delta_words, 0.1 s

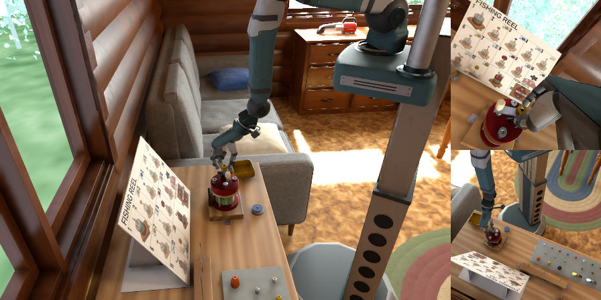R -17 663 932, -1 99 -17, -100 0 6, 15, tips 15 26 124, 15 68 125, 6 44 74. Base. Camera 839, -1 54 84, 100 1 0

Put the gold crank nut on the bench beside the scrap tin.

R right 0 tipaway 0 close 10t500506500i501490500m500500500 B500500500
